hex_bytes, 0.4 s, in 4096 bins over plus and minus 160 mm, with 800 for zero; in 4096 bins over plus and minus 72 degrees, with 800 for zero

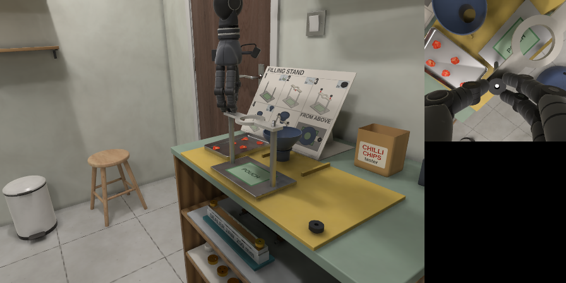R 44 179 816, 0 100 1, -33 1 -94, 18, tips 0 -21 176, 15 20 177, -15 19 178. Base. Camera 386, -2 34 94, 100 5 0

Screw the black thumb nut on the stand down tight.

8138037FB80C801CF9FBA800800800800800800800800800800800800
